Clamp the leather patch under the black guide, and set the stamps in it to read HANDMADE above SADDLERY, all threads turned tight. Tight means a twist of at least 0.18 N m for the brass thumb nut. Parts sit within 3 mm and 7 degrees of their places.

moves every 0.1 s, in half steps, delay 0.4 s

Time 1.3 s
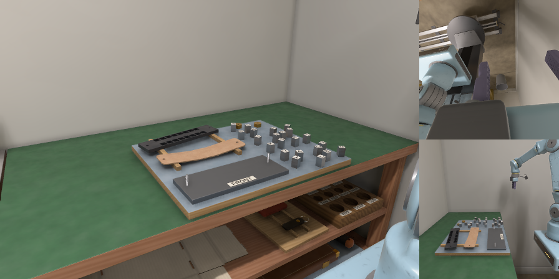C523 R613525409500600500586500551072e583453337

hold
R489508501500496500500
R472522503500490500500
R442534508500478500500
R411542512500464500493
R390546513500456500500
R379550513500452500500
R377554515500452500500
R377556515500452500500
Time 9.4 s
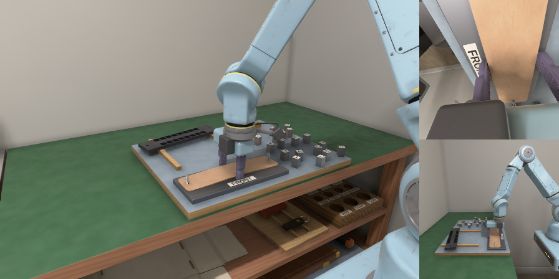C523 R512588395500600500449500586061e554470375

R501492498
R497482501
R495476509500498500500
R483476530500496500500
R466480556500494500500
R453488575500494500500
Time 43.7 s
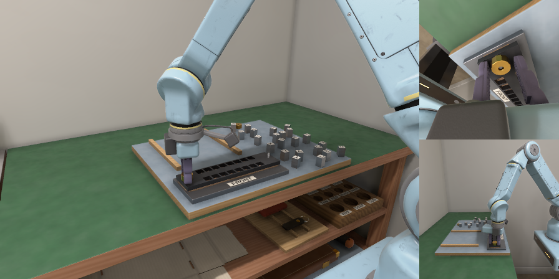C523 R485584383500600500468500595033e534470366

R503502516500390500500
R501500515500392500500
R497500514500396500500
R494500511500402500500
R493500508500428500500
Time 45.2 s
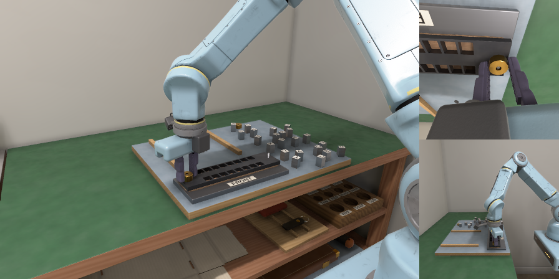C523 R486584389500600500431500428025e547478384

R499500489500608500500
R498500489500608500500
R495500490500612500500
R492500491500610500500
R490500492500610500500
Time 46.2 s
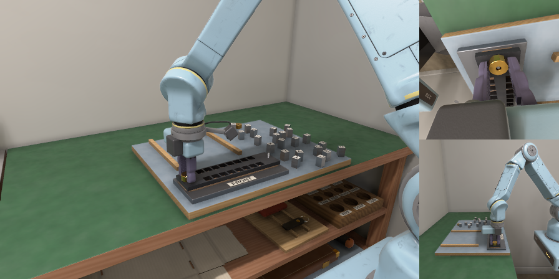C523 R485584384500600500462500592025e533470366

R489500507500610500490
R491500508500608500500
R492500510500610500500
R496500511500612500500
R498500512499610502500
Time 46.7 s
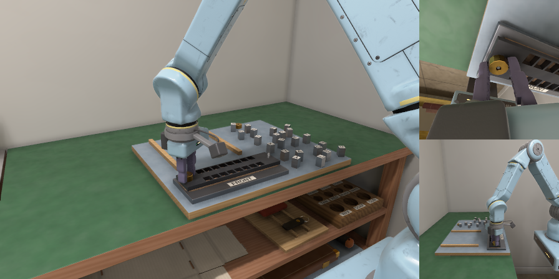C523 R482584384500600500561500579025e526470359

R501500511499608502500
R502500511500610500500
R505500510500610500500
R508500509502610501500
R508500507502610501500
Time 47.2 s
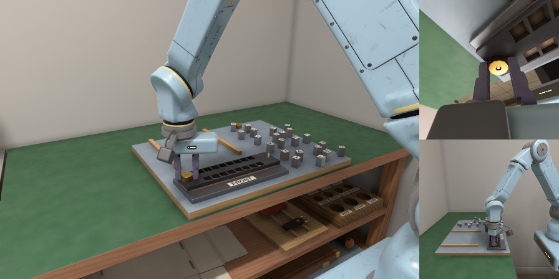C523 R480584387500600500599500486025e519471352

R511500506500608500500
R509500503501600503500
R508500501502582501500
R506500500500550500500
R502500501500520500500
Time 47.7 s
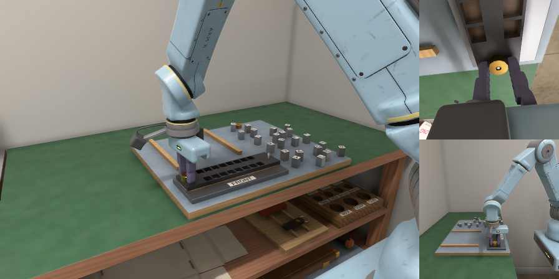C523 R482584390500600500547500412025e514472346

R502500501
hold
R502500501500506500500
R504500499500542500500
R509500499500586500500
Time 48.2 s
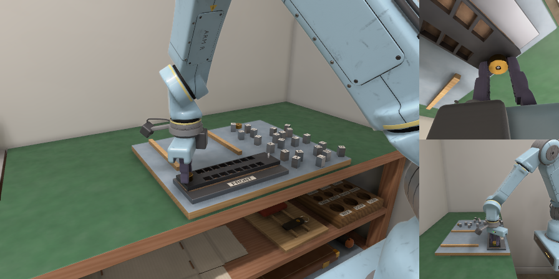C523 R484584390500600500489500401024e510473341

R510500497502608501500
R508500494502608501500
R506500496500572500500
R501500498500526500500
hold
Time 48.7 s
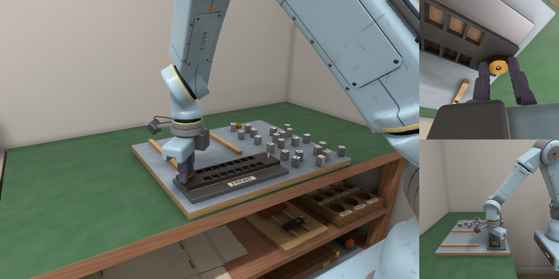C523 R485584390500600500449500414025e506475336

hold
R500500500500500500510
R500500500500500500507
hold
hold
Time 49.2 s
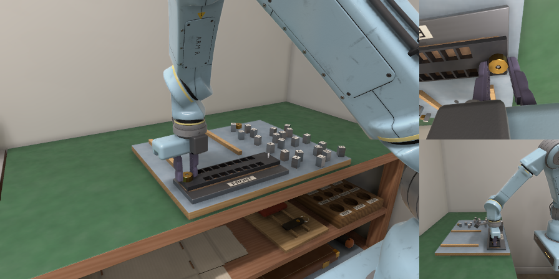C523 R486584389500600500418500443024e503477333

hold
R502496501
R504490501
R503480503500496500500
R503476510500490500500
R509480529500466500500
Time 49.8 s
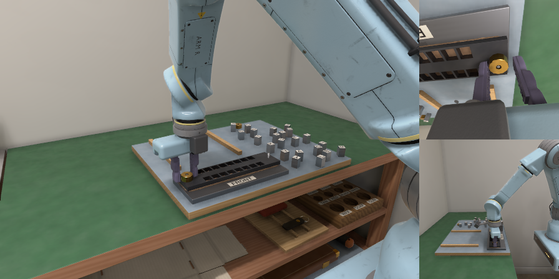C523 R486584389500600500418500443032e503476333

R518488551501438498500
R525492570500416500500
R528496579500402500500
R529498582500396500500
R528500584501394498500
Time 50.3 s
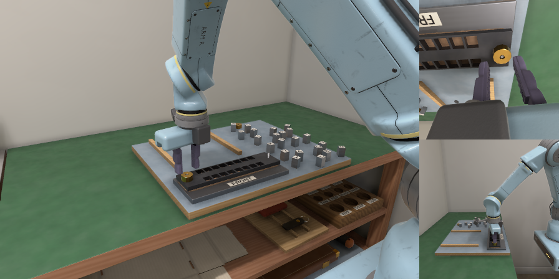C523 R488579393500600500430500428032e508474338

R529500582500396500500
R529502582498396499500
R530502584500396500500
R527504581500398500500
R526502577501400498500
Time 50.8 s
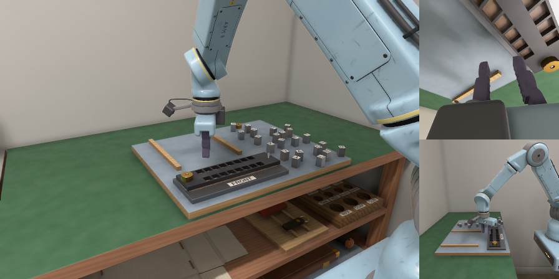C523 R494578413500600501507501400032e516474355

R528502577501400498500
R528504579500400500500
R528504579500402500500
R527504575500404500500
R525504574500404500500
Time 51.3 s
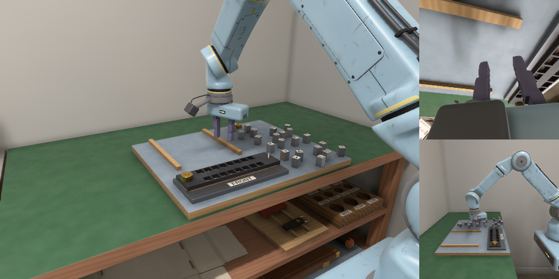C523 R503579438500600500591500458032e530481378

R525504574500408500500
R525504570500410500500e541550552
R523504567500414500500e542554550
R524506565500416500500
R522508565502418501500e529564544
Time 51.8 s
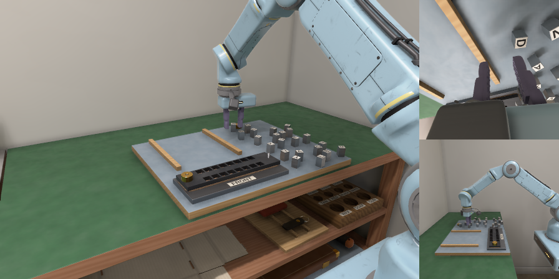C523 R510580459500600499588500547032e541493395

R521510562502422501500e524570540
R522512558500426500500
R514518541500448500500
R506522519500474500500
R502516507500490500500
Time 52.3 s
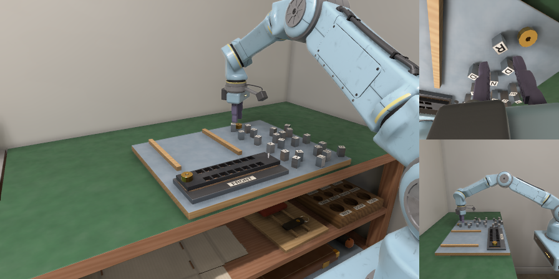C523 R516581477500600500528500596032e550510407

hold
hold
hold
hold
R500508500
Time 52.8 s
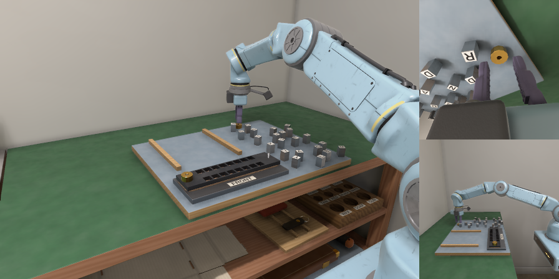C523 R519585485500600499495501600032e550519411

R499514502
R499520502
R498518499
R500516500
R500510500500500500488
R500506500
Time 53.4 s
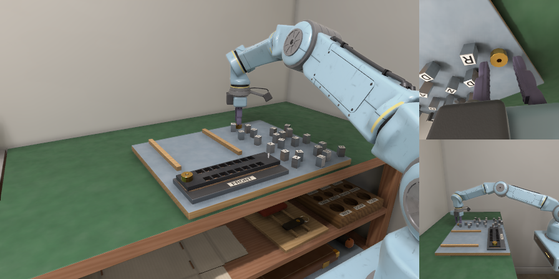C523 R519587485500600500496500600032e550521411

hold
hold
R500496500
R500476500500500500493
R501454498500498500504
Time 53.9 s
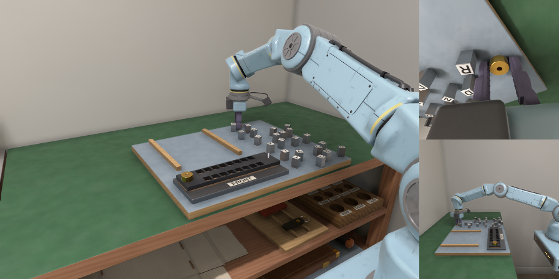C523 R519590485500600500496500600025e550522412

R503450491500492500500
R505458480500484500500
R510472459500470500500
R515482439500456500500
R519486426500448500500
